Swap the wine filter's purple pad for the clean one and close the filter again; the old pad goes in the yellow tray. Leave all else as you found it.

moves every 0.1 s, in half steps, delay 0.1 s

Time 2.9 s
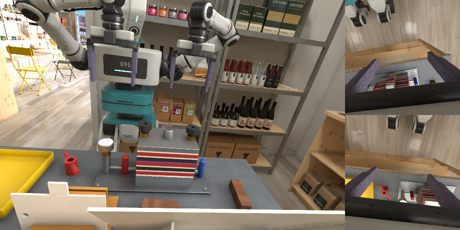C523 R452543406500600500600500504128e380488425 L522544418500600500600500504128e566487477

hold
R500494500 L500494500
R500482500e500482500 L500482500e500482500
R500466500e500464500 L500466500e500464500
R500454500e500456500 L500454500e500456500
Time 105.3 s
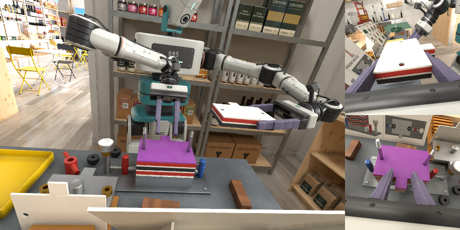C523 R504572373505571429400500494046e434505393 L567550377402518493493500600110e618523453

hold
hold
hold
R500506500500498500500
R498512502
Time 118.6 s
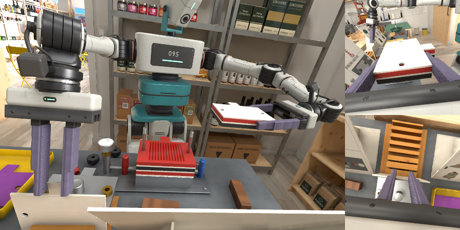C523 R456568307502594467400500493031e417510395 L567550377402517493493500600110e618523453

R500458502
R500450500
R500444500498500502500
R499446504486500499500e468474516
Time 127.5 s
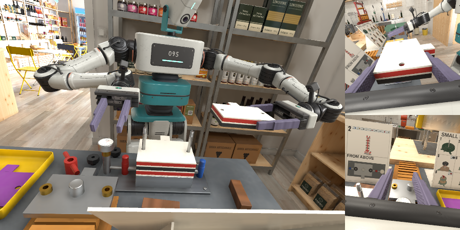C523 R464557346505533406400502496052e387548419 L567550377402517493493500600110e618523453

R488510489538500502500
R487508483536500501500
R488508477536502501500e512468474 L490498498
R489508473538502502500e514464470 L473498492
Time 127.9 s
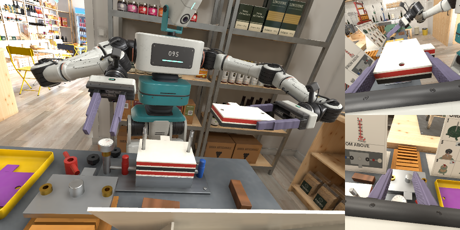C523 R462559343504555417400502497052e388544416 L567550377402518493493500600110e618523453

R489506473539500500500e522474472 L456498487
R489504473537500500500 L440498483
R489504473536500501500 L431498479
R489504473536500501500 L425500478
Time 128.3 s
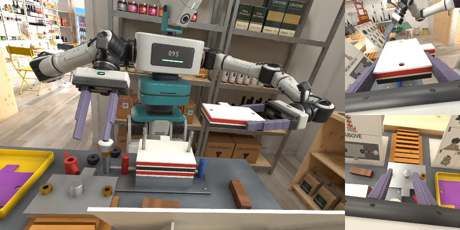C523 R459560337503577436400502498052e393538409 L556550373402518493493500600110e617523452

R489504473536502501500 L425498478
R489504473536502501500 L425498478e478492477
R489508473536500501500 L425498478e475494474
R487514475535502501500 L423500476
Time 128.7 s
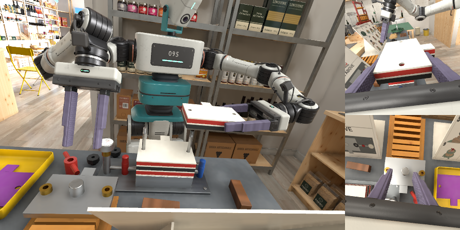C523 R457561331502592461400502499052e403533402 L539550368402518493493500600110e613522447

R490520480534502503500 L423500478
R491528486534502503500 L425500478
R493534492533502501500 L429502479
R495538497528502502500 L437506481
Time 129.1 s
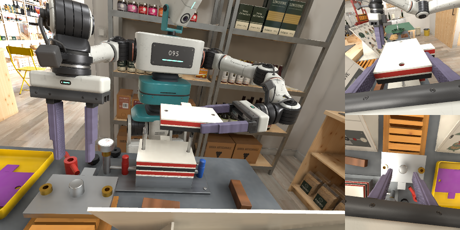C523 R455567327501600491400501500052e420526394 L520551363402518494494500600110e604524438

R496538499520500502500 L448508485500498500500
R498534500 L463510490
R498524500 L477508495
hold
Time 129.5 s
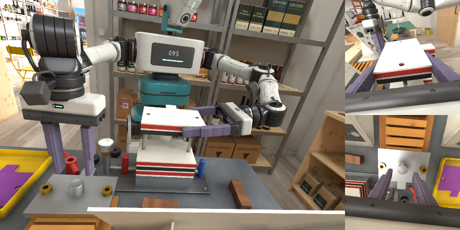C523 R455574327500600501400500500052e426525393 L511553360402518493493500600110e599525435

hold
L502498502
hold
hold
L500502502e500496500
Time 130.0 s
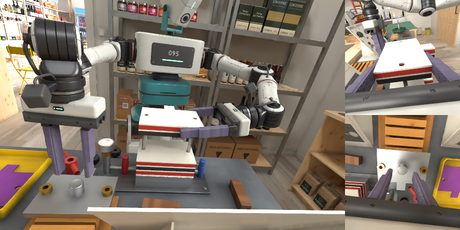C523 R454575326500600500400500500052e425526393 L510554360402518493493500600110e599526435

L502508502501500504500
L500510502
L500510502
L500504500
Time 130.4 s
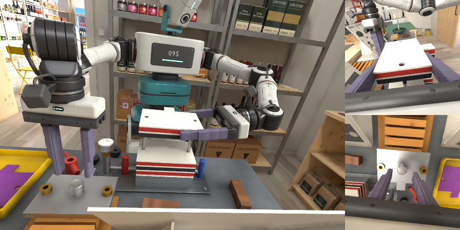C523 R454575326500600500400500500052e425526393 L511556360402517493493499600110e598526435

L500500500
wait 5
L500496500
hold
hold
L500496502
hold
L500504500
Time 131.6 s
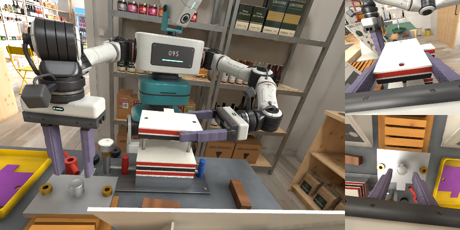C523 R454575326500600500400500500052e425526393 L510556360402517493493499600110e598527435

L500518500
L500526500
L500530500
L500530502
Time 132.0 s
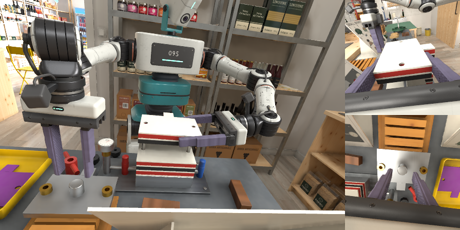C523 R454575326500600500400500500052e425526393 L510561360402517493493499600110e597529435

L500530500
L500530500500500500500
L500530502
L500528502
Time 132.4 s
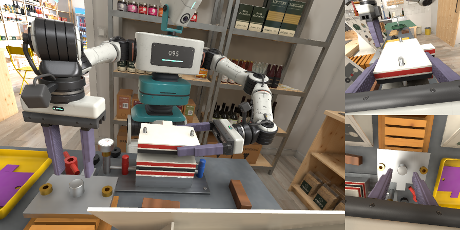C523 R454575326500600500400500500052e425526393 L510569360402518493493500600110e595534434

L500524500
L500516500
L500506500
hold
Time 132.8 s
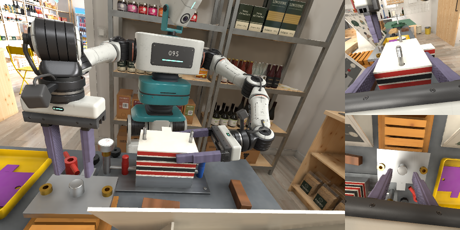C523 R454575326500600500400500500052e425526393 L510573360402518493493500600110e594537434

hold
hold
R500518500 L500498502500500500518
R500536500
R500546502 L500498500
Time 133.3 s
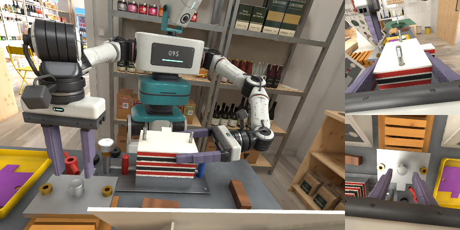C523 R454578326500600500400500500052e425528393 L510573360402518493493500600110e594536434

R500548502
R500542500
R500532500 L500502500
R500516500
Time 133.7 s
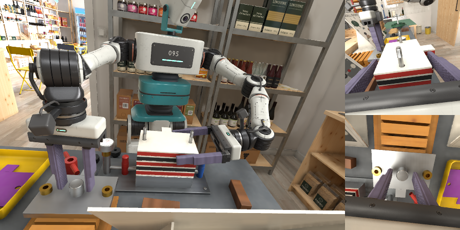C523 R454586327500600500400500500052e424532394 L510573360402518493493500600128e594536434

hold
hold
R502500500500502500460
R502500500500502500460
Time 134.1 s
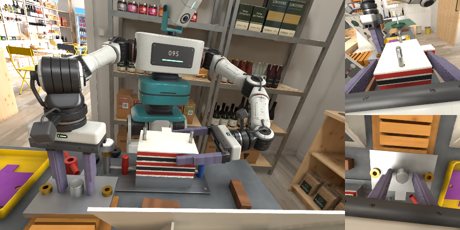C523 R454589327500600500400500500052e424533394 L510573360402518493493500600128e594537434

R500500500500500500460
hold
R500498500500500500469
hold
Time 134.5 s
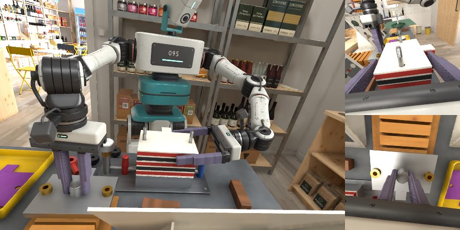C523 R454589327500600500400500501029e424533394 L510573360402518493493500600128e594537434

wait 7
L500502500
hold
hold
hold
R500484500 L520494502
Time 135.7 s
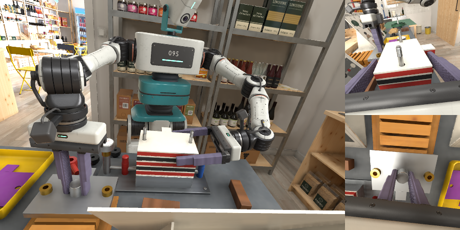C523 R454589327500600500400500501029e424533394 L510573360402518493493500600128e593537434

R500468500 L542490505
R500446500 L560486506498500498500e527480510
R502430502 L572484507499500494500
R500418500 L584478507500500488500
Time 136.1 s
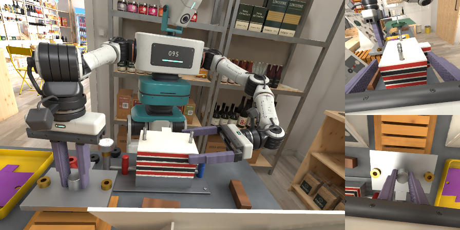C523 R454581327500600500400500501029e424531394 L520571361402519493493500600128e597535436

R502412500 L593474513502500482460
R501408504e507444495 L594464520502500480460
R502406509 L589454525502502480460
R508412522e493442503 L579444531502502480500
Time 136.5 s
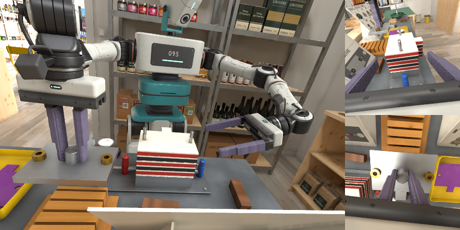C523 R454560327500600500400500501029e426518392 L543563365406534493492500600128e609522443

R517426538e476454507 L568438535502500480500
R524450560e459472510 L557440532499500484500
R535474575e452482513 L545446530501502486460
R548490573e465482513 L536458524502502488460
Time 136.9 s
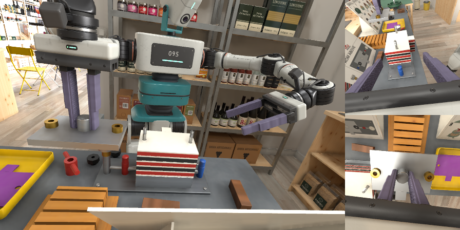C523 R459550337500600499400500501029e421512394 L555551371411545493492500600094e615512449

R564494566e486470509 L527466518500500490468
R576496555e509462504 L516482512
R583496544502500498500e529456500
R587496534e544466495
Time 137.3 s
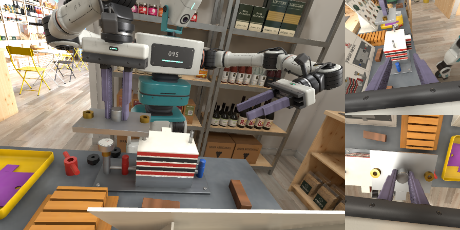C523 R473549351500600500400500501029e417506396 L560545374414550493492500600055e618507454

R588496529e555480491
R586494526e559488492
R581496523e558492494
R570500519e552496497
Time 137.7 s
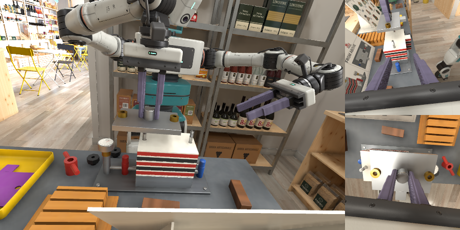C523 R492549357500600501400500501029e428501394 L560545374414550493492500600055e617506454

R554506515e544500497
R539510510e529504498
R527508508e521504498
R515502505e510500500
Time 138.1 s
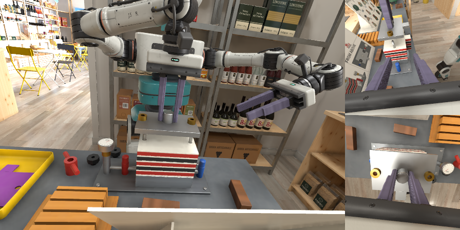C523 R503552359500600501400500501029e438501393 L560545374414550493492500600055e617506454

R504498503e502498500
Re500498500
hold
hold
hold
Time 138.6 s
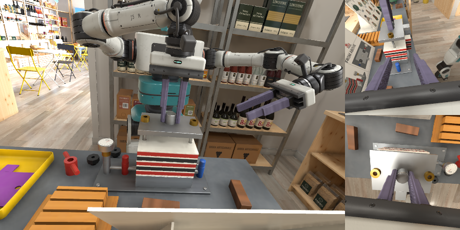C523 R505553360500600501400500501029e439502393 L560546374414550493492500600055e617506454

hold
R500496502
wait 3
R500498500
R500504502500498502500
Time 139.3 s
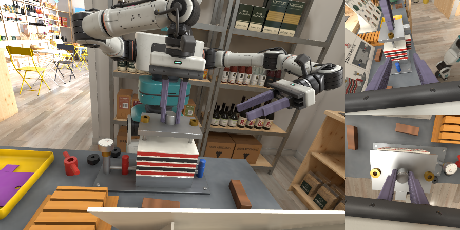C523 R505553360500600500400500501029e439502393 L560545374414550493492500600055e617507454

R500508502
R502508502
R500502500
hold
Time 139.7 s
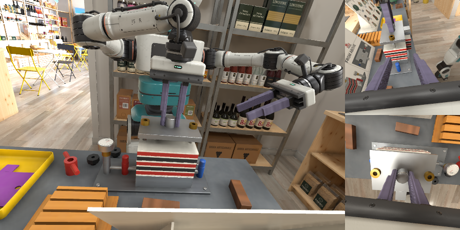C523 R505556360499600500400499500029e439503393 L560546374414550493492500600055e617507454

hold
hold
R502506502
R502518502
R500524500
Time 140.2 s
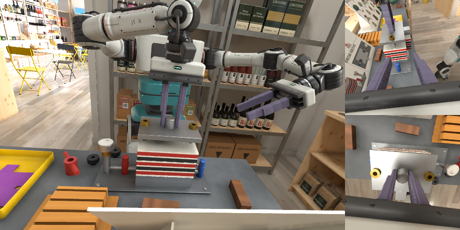C523 R505558360500600500400500500029e439504392 L560545374414550493492500600055e617507454

R500524500
R500520502
R500518502
hold
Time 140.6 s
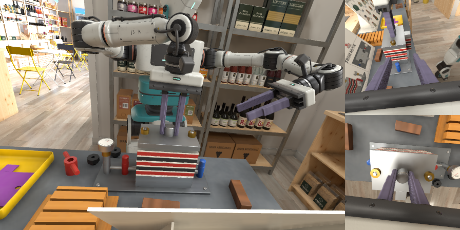C523 R505563360500600500400500500029e438507392 L560546374414550493492500600055e617507454

R500498502
R500496502
hold
R500500502500500500519
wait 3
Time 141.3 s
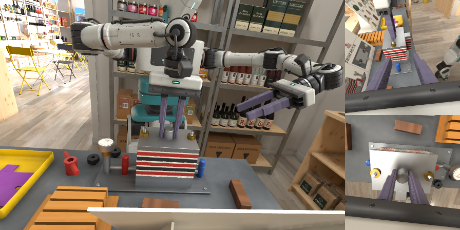C523 R505565360500600500400500500029e438508392 L560545374414550493492500600055e617506454

R500500500
hold
R500498500
R500482500e502486502
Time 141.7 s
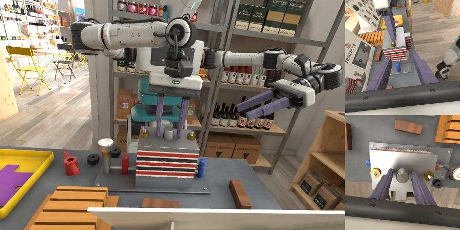C523 R505565360500600500400500500048e438508392 L560545374414550493492500600055e617507454

R498460500e503474505
R494444501e501468506 L500498500
R487440503
R469454512
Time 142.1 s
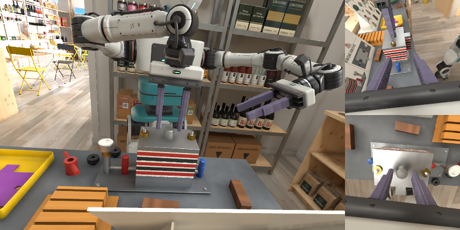C523 R504557360500600500400500500048e438503393 L560545374414550493492500600055e617507454

R448472524
R428488532500502500500
R415500537
R408506540
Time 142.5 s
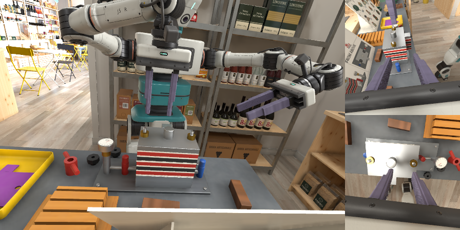C523 R491550366500600499400500501048e421502395 L560545374414550493492500600055e617507454

R406506542502502500500e404512529
R407514544e407512536
R412528541e414518539
R428554532
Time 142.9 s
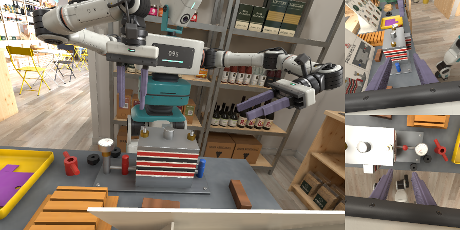C523 R471552375501600499400501502048e400505403 L560545374414550493492500600055e617506454

R450578522
R473592513502502500500
R491594504
R498586502
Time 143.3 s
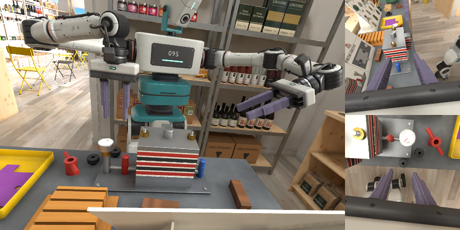C523 R461570379500600500400500503048e392514408 L560545374414550493492500600055e617506454

R500572500
R500556500e498514502
R500542500
R500522500
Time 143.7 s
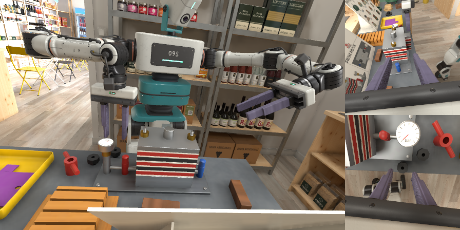C523 R461584380500600500400500503048e391518408 L560545374414550493492500600055e617506454

hold
hold
hold
R500516500500502500500
R500536500500504502500
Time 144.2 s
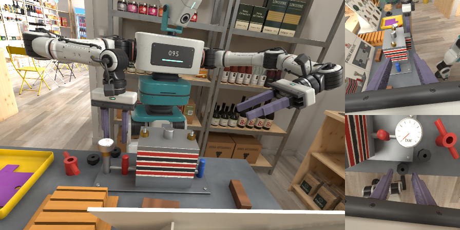C523 R461587380500600500400500503048e391518408 L560545374414550493492500600055e617506454

R498548500500506502500
R500550500500506500500
R500542498
R500530498
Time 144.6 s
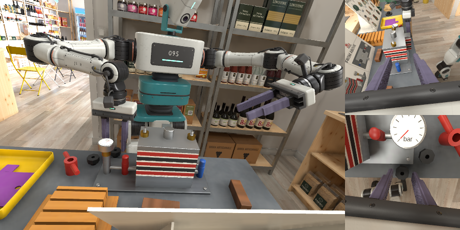C523 R461596380499600500400499507048e392522407 L560545374414550493492500600055e617506454

R500516500
hold
hold
R500498500500500500460
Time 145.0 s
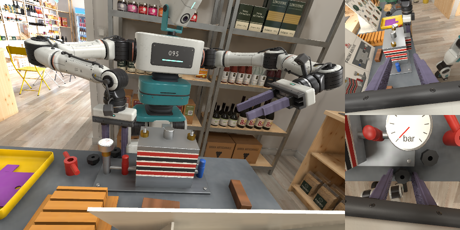C523 R461600379500600500400500507048e392524407 L560545374414550493492500600055e617506454

R500500500500500500460
R500500500500500500460
hold
R500500500500500500465
hold
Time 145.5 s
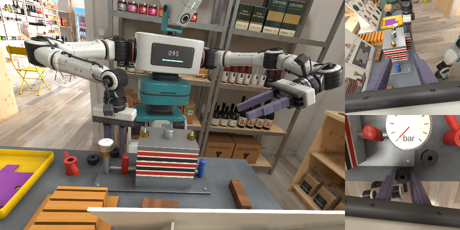C523 R461600379500600500400500507035e392524407 L560545374414550493492500600055e617506454

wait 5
R500484500
R500466500500498500500
R500448500500492500500
R500436500500484500500e498472500
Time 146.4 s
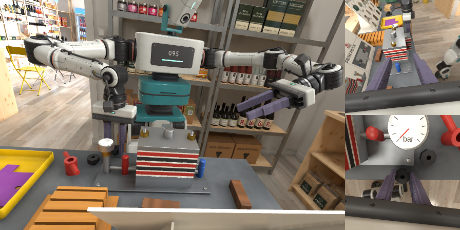C523 R461595379500600500400500505034e392522408 L560545374414550493492500600055e617506454

R500422500500478500500e500464500 Le500502500
R500412500502476500500
R500404500502474500500
R505400497500472500500
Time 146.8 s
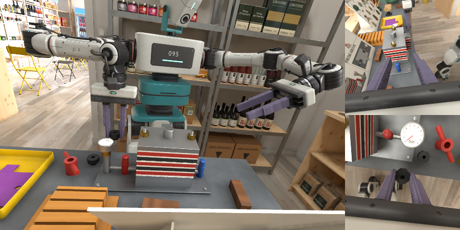C523 R461577379500600500401500488034e392514408 L560545374414550493492500600055e617507454

R515402487500472500500
R528412475500472500500
R546436456500472502500e560464468
R561460443500472502500
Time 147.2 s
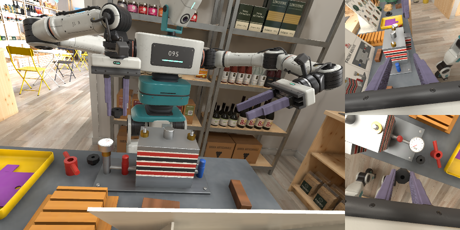C523 R464558376500600500405500470034e397509405 L560545374414550493492500600055e617507454

R566480438500474500500
R564494438498476498500
R557504451498478500500
R550510466498482500500
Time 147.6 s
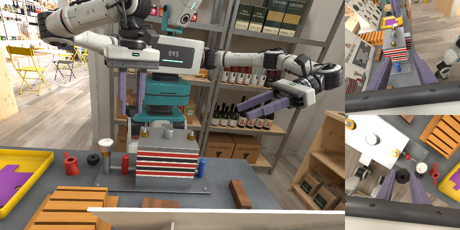C523 R478552364500600501413501451034e414504397 L560545374414550493492500600055e617506454

R541514480498488500500
R528516492498492500500
R515510497
R504504499
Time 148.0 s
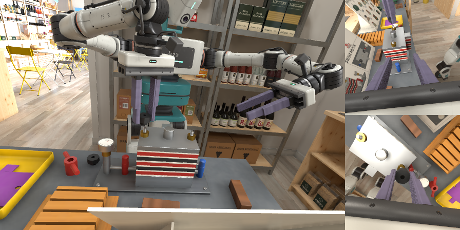C523 R487555359499600501419500442034e424505394 L560545374414550493492500600055e617506454

hold
hold
R500506500
R500512502
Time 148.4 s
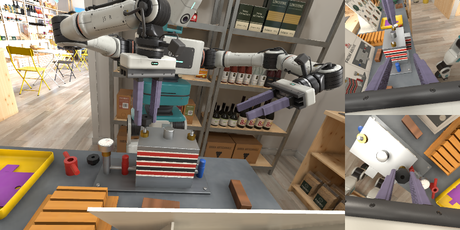C523 R488556358500600500419500441034e424506394 L560545374414550493492500600055e617507454

R500514500
R500512500
R500512500e496500501
R500512500e493498503
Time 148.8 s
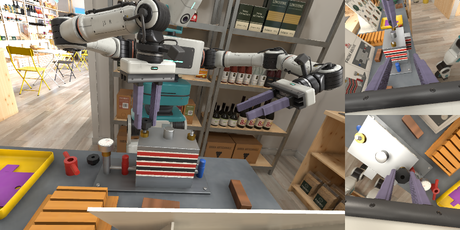C523 R488558359500600500419500441034e424507394 L560545374414550493492500600055e617507454

R500508500
R500506500500498500500
hold
hold
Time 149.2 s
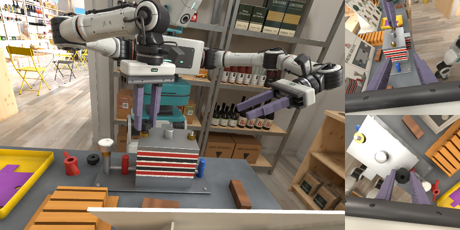C523 R488559359500600500419500441034e423506394 L560545374414550493492500600055e617507454

R500506500500546500500
R500506500500594500500
R500506500500608500500e498496502
R500504500500610500500
